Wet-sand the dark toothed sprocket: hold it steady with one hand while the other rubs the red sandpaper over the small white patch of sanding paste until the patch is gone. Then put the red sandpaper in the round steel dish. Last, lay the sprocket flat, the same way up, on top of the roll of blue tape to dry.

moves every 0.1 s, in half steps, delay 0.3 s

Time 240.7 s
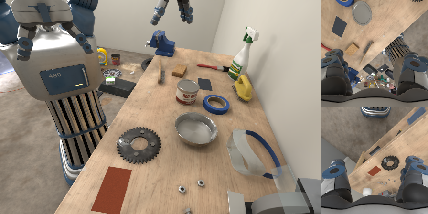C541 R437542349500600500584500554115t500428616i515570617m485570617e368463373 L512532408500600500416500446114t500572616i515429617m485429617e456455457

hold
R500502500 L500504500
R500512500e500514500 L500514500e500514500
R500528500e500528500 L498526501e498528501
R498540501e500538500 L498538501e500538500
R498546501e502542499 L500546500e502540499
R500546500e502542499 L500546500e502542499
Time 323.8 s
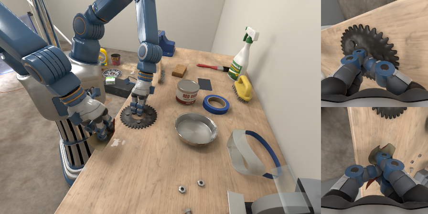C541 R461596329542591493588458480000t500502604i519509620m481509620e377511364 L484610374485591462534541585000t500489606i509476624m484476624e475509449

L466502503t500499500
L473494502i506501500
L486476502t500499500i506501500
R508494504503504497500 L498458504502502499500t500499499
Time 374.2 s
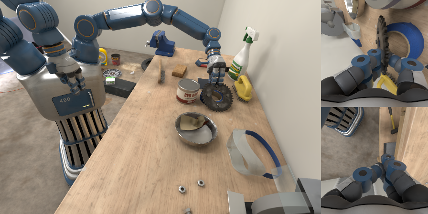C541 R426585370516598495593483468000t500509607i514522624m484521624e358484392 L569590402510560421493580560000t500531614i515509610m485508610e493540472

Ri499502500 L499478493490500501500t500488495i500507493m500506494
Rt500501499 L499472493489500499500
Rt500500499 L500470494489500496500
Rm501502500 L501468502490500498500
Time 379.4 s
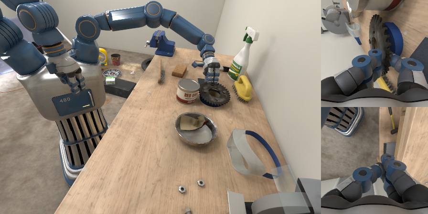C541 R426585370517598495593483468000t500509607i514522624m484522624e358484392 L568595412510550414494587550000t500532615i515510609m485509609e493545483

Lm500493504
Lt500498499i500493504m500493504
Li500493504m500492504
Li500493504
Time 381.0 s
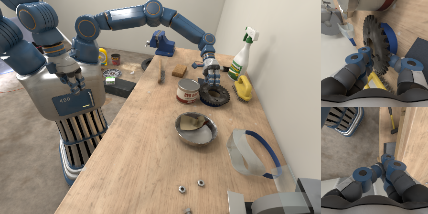C541 R426585370517598495593483468000t500509607i514522624m484522624e358484392 L568598412510558419493582557020t500531614i515487621m485488621e493543480

L500520500510500502500i500492502m500492502
L500522500i500492502m500492502
L500524500i500492501m500492501
L499524498503500500500i500492501m500492501
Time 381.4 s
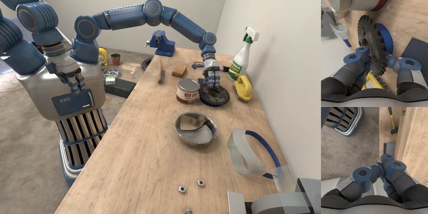C541 R425585370517598495593483468000t500509607i514522624m484522624e358484392 L568600412509565425492576564021t500525612i515480624m485481624e493541477

L499522498i500492501m500492501
Li500491501m500491501
Ri499502500 Li500491501m500491501
Li500492500m500492500
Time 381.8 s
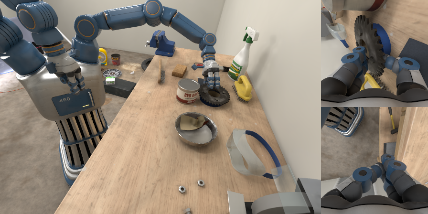C541 R425585370517598495593482468000t500509607i514522624m484522624e358484392 L568601413510567426492574566024t500521609i515475625m485475625e493542476

L500516497i500492500m500492500
L500510497504500502500i500492500m500492500
L500502497508500504500i500491500m500491500
L499496496510502502500
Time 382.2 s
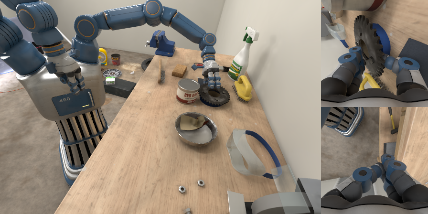C541 R425585370517598495593482468000t500509607i514522624m484522624e358484392 L568601413510567426492574566031t500521609i515467626m485467626e493542476

L500482497510500499500i500491499m500491499
L499484498516500500500i500492499m500492499
L498492501520500502500i500492499m500492499
L500500500514500501500i500491499m500491499
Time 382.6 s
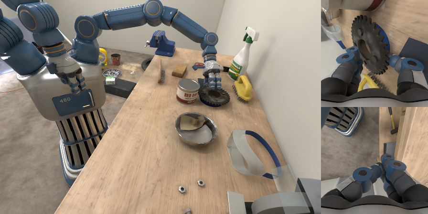C541 R426585370516599495593483468000t500509607i514522624m484522624e358484392 L568601412508571430491570571049t500532615i515461626m485461626e493541474

L500506500
L498510501503500500500i500491499m500491499
L500508503500500500500i500492499m500492499
L498506501494500500500i500492499m500492499
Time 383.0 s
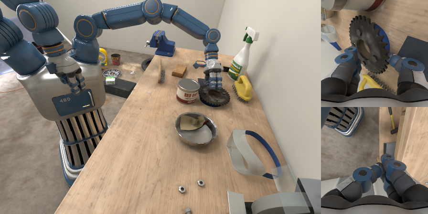C541 R426585370517598495593483468000t500509607i514522624m484522624e358484392 L568600412508578438491562578054t500533615i515456626m485456625e493538470

L500506503489500499500
L498506504486500499500i500496499
L498504504485500497500m500497499
L500502503489500499500i500497499
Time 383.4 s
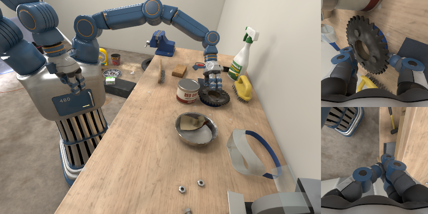C541 R426585370517598495593483468000t500509607i514522624m484522624e358484392 L568603412508577437491564576062t500533615i515449625m485449624e493539470

Li500494499m500495499
Ri499502500 L500500500i500492498m500493498
Lm500492498
Lm500495498
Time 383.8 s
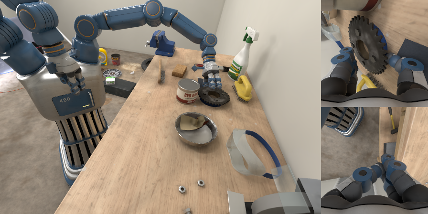C541 R426585370517598495593483468000t500509607i514522624m484522624e358484392 L568603413508571430491571570061t500532615i515448624m485448624e493542474

Li500497499m500496499
L500502500
hold
hold
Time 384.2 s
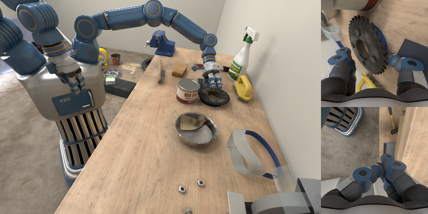C541 R426585370517598495593483468000t500509607i514522624m484522624e358484392 L568603413508571430491571570067t500532614i515442623m485443623e493542474

L495500497m500500499
L489500493
L493498488i500497499m500501500
L499498483m500506500
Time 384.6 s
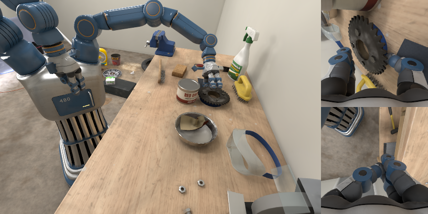C541 R426585370517598495593483468000t500509607i514522624m484522624e358484392 L568603413508571430491571570066t500532614i515443623m485442623e493542474

L502500480m500508501
L502500480
L502500480m500507500
L500500479m500506499
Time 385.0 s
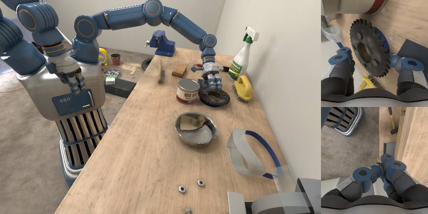C541 R426585370517598495593483468000t500509607i514522624m484522624e358484392 L567603410508571430491571570065t500532614i515443623m485445623e493541474

L500500479
L503500482m500505499
L502500490m500506499
L500500494m500506498
